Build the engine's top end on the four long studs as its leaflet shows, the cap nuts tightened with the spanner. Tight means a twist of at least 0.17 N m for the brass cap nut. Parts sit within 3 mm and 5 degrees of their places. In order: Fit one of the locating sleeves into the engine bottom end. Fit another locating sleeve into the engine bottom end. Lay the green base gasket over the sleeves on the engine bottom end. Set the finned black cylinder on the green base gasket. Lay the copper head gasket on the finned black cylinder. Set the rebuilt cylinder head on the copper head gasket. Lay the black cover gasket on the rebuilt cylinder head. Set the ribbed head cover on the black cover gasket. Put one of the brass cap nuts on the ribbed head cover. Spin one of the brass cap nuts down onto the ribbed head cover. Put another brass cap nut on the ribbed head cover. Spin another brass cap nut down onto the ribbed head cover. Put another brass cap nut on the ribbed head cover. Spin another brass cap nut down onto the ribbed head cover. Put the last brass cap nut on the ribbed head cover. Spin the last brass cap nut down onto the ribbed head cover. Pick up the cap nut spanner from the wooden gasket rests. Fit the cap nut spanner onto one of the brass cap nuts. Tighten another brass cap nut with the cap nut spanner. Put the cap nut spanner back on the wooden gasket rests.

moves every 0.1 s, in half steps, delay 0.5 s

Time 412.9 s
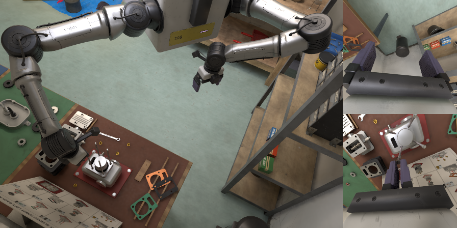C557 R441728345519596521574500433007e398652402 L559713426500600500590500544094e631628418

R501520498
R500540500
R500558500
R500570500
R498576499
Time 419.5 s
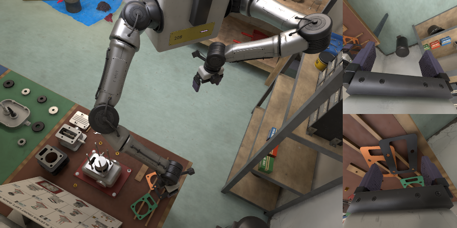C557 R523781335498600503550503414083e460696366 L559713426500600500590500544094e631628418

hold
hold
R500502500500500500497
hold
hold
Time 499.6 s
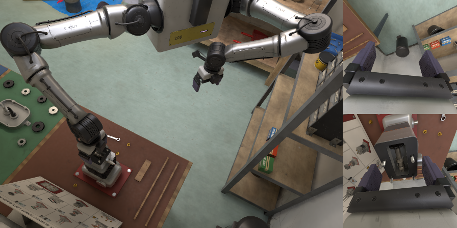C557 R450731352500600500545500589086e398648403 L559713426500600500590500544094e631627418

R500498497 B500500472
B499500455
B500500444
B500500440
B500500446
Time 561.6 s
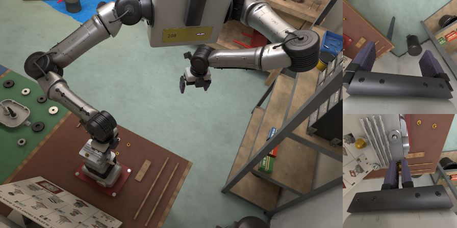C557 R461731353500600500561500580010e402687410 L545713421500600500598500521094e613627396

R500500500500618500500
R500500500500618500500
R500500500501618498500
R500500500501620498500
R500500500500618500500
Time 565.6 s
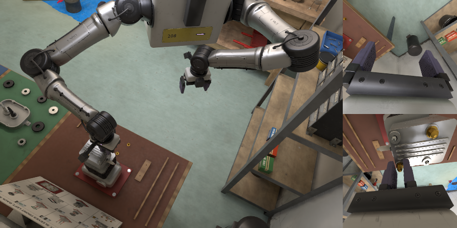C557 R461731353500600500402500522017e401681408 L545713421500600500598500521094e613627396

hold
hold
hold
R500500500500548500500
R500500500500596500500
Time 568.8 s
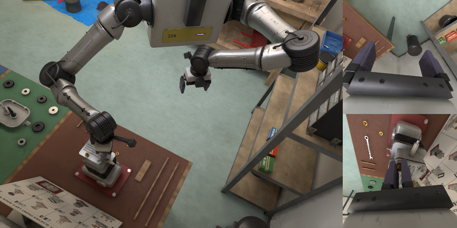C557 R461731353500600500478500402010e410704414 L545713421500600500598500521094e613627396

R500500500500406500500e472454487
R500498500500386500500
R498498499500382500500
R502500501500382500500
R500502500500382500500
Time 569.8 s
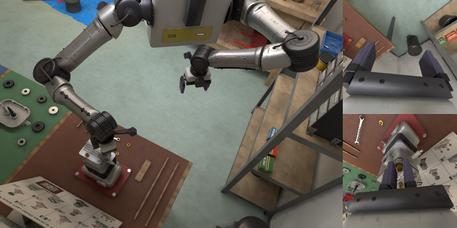C557 R461731354499600500562500422017e405694412 L545713421500600500598500521094e613627396

R500500500500382500500
R500500500500382500500
R500500500500382500500
R500500500498380499500
R500500500500382500500
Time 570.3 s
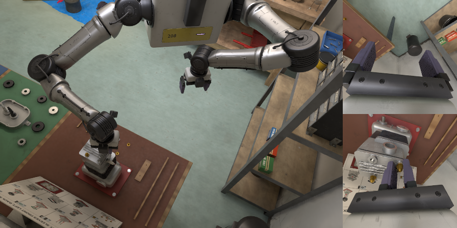C557 R461731353500600500598500519017e403689410 L545713421500600500598500521094e613627396

R500498500500382500500
R500500500500382500500
R500500500500382500500
R500500500500382500500
R500500500500380500500
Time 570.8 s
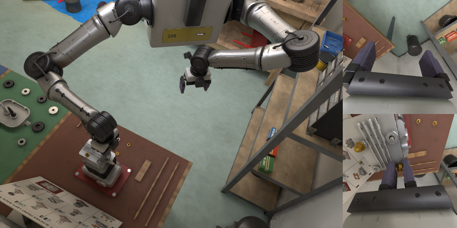C557 R461732353500600500528500596017e402685409 L545713421500600500598500521094e613627396

R500500500500382500500
R500500500500382500500
R500498500498390499492
R500500500500430500500
R500500500500474500500
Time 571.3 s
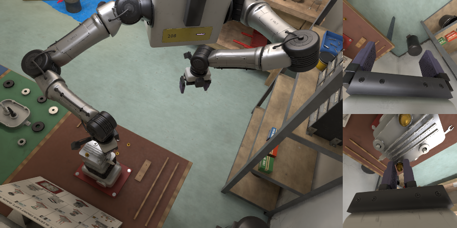C557 R461731353500600500428500569017e401682408 L545713421500600500598500521094e613627396

hold
hold
hold
R500500500500548500500
R500500500500596500500
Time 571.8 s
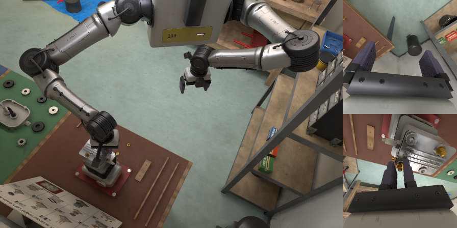C557 R461731353500600500400500491011e401680408 L545713421500600500598500521094e613627396

R500500500500618500500
R500500500500620500500
R500500500500620500500
R500500500500618500500
R500500500500618500500
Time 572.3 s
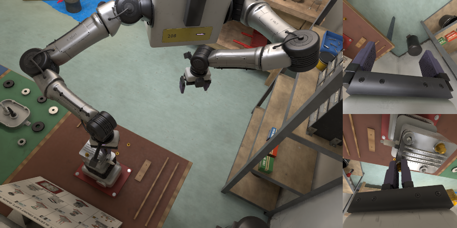C557 R461731353500600500403500524010e401681408 L545713421500600500598500521094e613627396

R500500500500618500500
R500500500500618500500
R500500500501618498500
R500500500501620498500
R500500500500618500500
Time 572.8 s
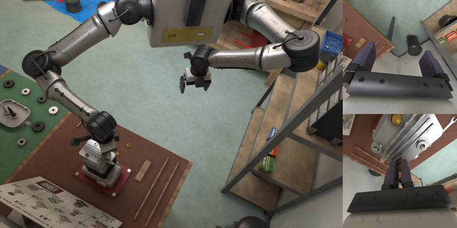C557 R461731353500600500477500597010e401684409 L545713421500600500598500521094e613627396

R500500500500618500500
R500500500500620500500
R500500500501620498500
R500500500501618498500
R500500500500618500500
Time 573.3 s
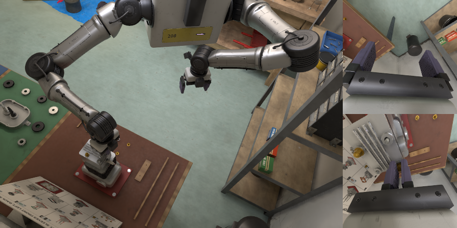C557 R461731353500600500576500565010e403689410 L545713421500600500598500521094e613627396

R500500500500618500500
R500500500500618500500
R500500500500618500500e511522506
R500500500501618498500
R500500500501620498500
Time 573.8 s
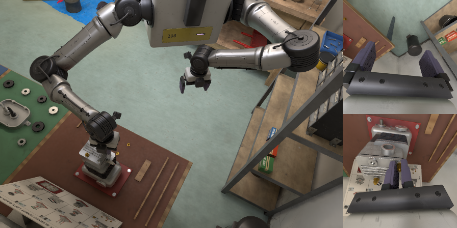C557 R461732353500600500593500463010e405694412 L545713421500600500598500521094e613627396

R500500500500620500500
R500500500500610500507
R500500500500570500500
R500500500500526500500
hold
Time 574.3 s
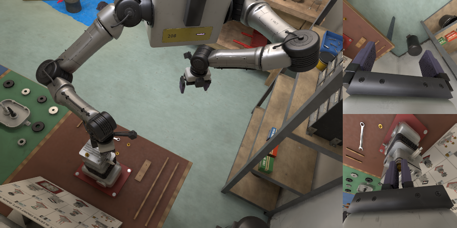C557 R461732353500600500510500400010e408701414 L545713421500600500598500521094e613627396

hold
hold
R500500500500492500500
R500500500500454500500
R501500498500412500500e474456488
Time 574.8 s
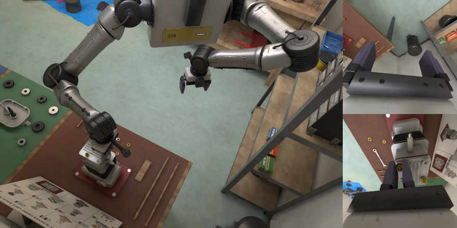C557 R461732353500600500458500409017e411705415 L545713421500600500598500521094e613627396

R501500498500390500500e468442483
R498500499500386500500
R499500502500386500500
R500500503500386500500
R500498500500386500500
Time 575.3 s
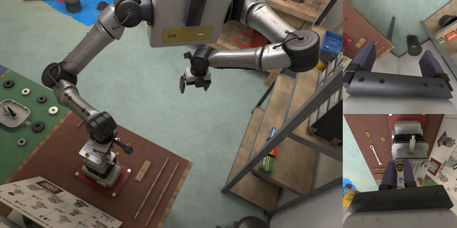C557 R462732353500600500490500401017e409701414 L545713421500600500598500521094e613627396

R500500500500386500500
R500500500500386500500
R500500500500386500500
R501498498500386500500
R500500500500388500500
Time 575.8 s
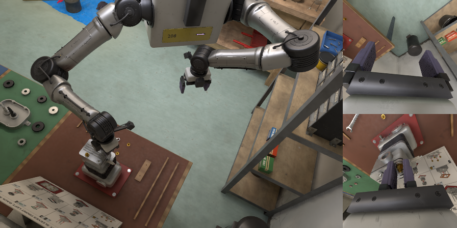C557 R461732353500600500581500441017e404692411 L545713421500600500598500521094e613627396

R500500500500388500500
R500500500500386500500
R500500500500386500500
R500500500500386500500
R500500500500386500500
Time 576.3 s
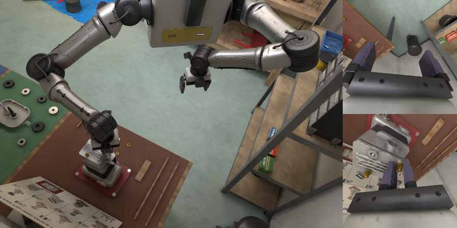C557 R461732353500600500591500541017e402688410 L545713421500600500598500521094e613627396

R500500500500386500500
R500500500500386500500
R500500500500394500492
R500500500500432500500
hold
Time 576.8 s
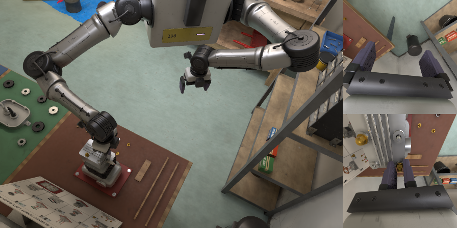C557 R461732353500600500510500599017e401685409 L545713421500600500598500521094e613627396

hold
hold
hold
hold
hold
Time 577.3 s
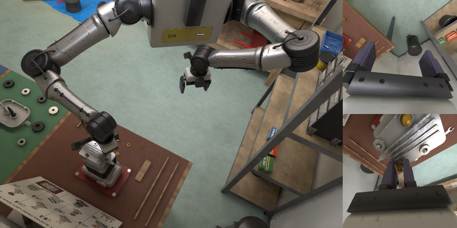C557 R461732353500600500442500582015e401683409 L545713421500600500598500521094e613627396

R500500500500546500500
R500500500500590500500
R500500500500610500500
R500500500500612500500
R500500500500612500500e502506501
R500500500500612500500
R500500500500612500500
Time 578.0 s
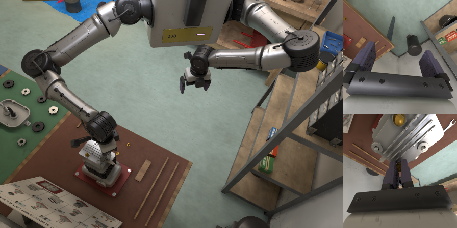C557 R461732353500600500471500596009e401684409 L545713421500600500598500521094e613627396

R500500500500612500500
R500500500500612500500
R500500500500612500500
R500500500501612498500
R500500500501612498500
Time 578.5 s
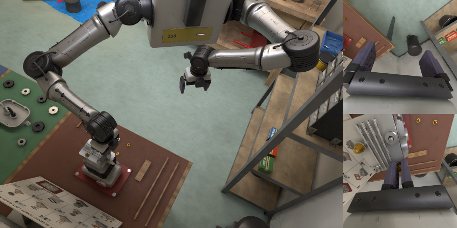C557 R461732353500600500567500574009e402686410 L545713421500600500598500521094e613627396

R500500500500612500500
R500500500500612500500
R500500500500612500500
R500500500500612500500
R500500500500612500500
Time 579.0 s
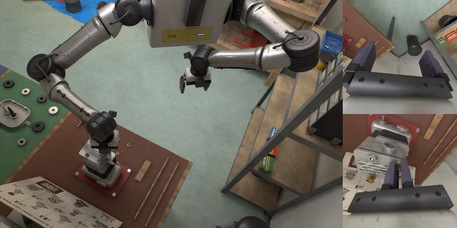C557 R461732353500600500598500481010e403691411 L545713421500600500598500521094e613627396

R500500500500612500500e508518506
R500500500500612500500
R500500500500604500500
R500502500500566500500
hold
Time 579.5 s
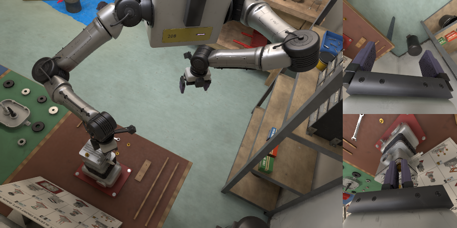C557 R461732353500600500534500406010e406696412 L545713421500600500598500521094e613627396

R500502500500504500500
hold
hold
R500502500500500500507
hold
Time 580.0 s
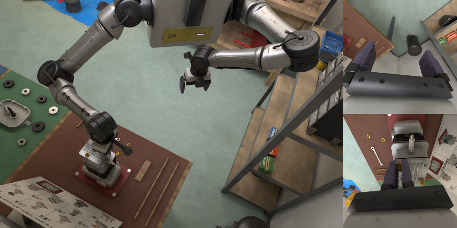C557 R461732353500600500465500406011e408700413 L545713421500600500598500521094e613627396

hold
R500500500500498500500
R500494500
R500470500
R502442501500498500500
R504416505500484500500e481446476
R506414515500466500504e469420474
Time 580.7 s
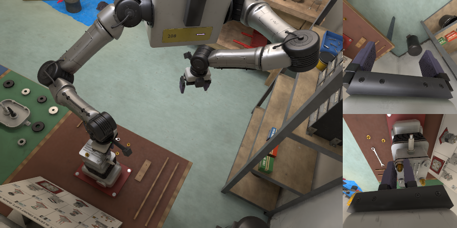C557 R461732353500600500464500407018e408701414 L545713421500600500598500521094e613627396

R510464527500442500500e472442494
R517524540500420500500
R523566547501410498500
R521578546500408500500
R519582542500408500500
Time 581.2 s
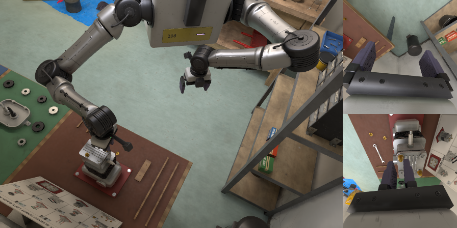C557 R462718354500600500472500404018e404690409 L545713421500600500598500521094e613627396

R521582543500410500500
R521580543500410500500
R521580543500408500500
R521582543500408500500
R521582543500410500500
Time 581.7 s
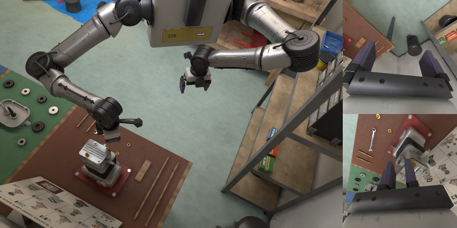C557 R466728365500600500545500411022e401690414 L545713420500600500598500521094e613627396

R519580544500410500500
R519580544500410500500
R517586540500416500500
R517590535500426500500
R512580524500450500500
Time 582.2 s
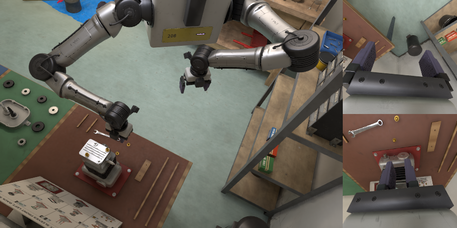C557 R472750376500600500597500474022e402696417 L545713421500600500598500521094e613627396

R504562511500476500500e514520501
R500534503e507508498
hold
hold
hold
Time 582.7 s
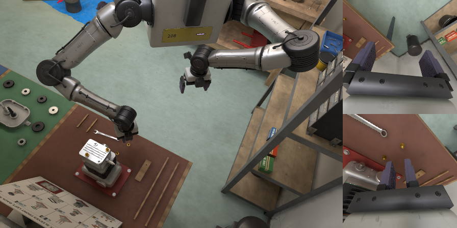C557 R477773386500600500588500547022e406703419 L545713421500600500598500521094e613627396

R501518498500502500500
R501534498
R502538501500502500500
R500530500500502500500
R498526499
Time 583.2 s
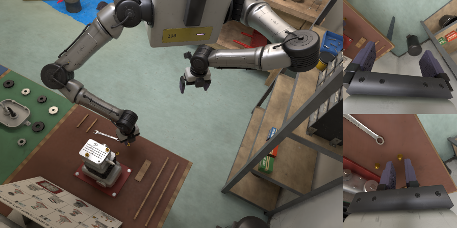C557 R477779387500600500586500552022e407704419 L545713421500600500598500521094e613627396

R501522498
hold
R500504500
hold
R499500502500500500478
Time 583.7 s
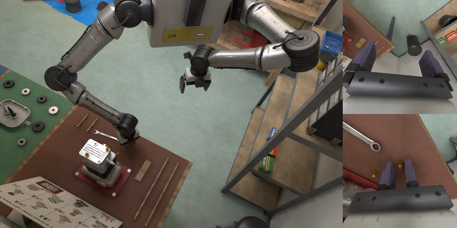C557 R477788387500600500586500550022e410708420 L545713421500600500598500521094e613627396

hold
hold
hold
hold
hold
hold
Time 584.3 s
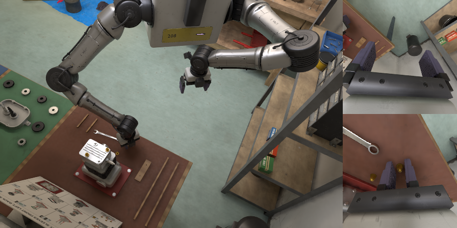C557 R477789387500600500586500550021e411709420 L545713421500600500598500521094e613627396

hold
R500474500
R500442500
R498412496500496500500
R496394495500490500500
R492382491500478500500
R488382486500464500500
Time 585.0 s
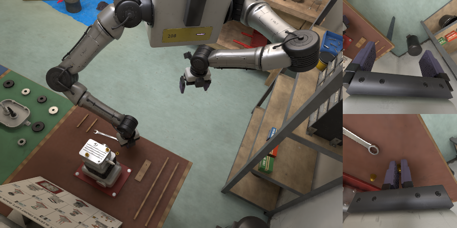C557 R477789387500600500586500550009e410708420 L545713421500600500598500521094e613627396

R480392480503444500500
R473408472502426501500
R468430469500416500500
R468450469500414500500
R468460469500412500500
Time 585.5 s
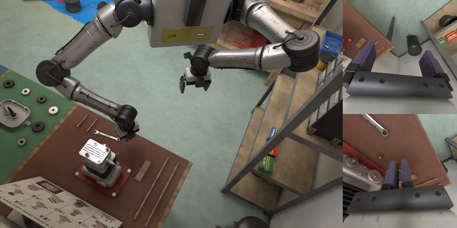C557 R476763386500600499580500560009e402695417 L545713421500600500598500521094e613627396

R468462466500412500500
R468462466500412500500
R468462469500412500500
R468462469500412500500
R467462468500412500500
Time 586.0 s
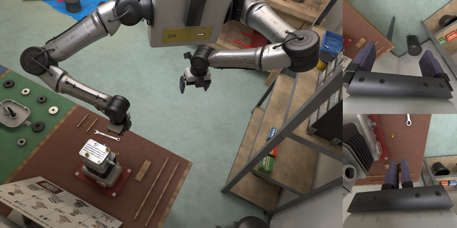C557 R469743379500600500522500598009e396681415 L545713421499600500598500521094e613627396

R467462468499410502500
R468462469497410500500
R469462467498412499500
R468466469500414500500
R472488471500422500500
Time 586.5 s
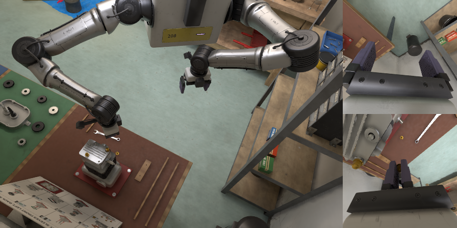C557 R460733370500600500444500583009e393672416 L545713421500600500598500521094e613627396

R477512478500438500500
R488530489500464500500
R496534495499486502500
R498524499
hold
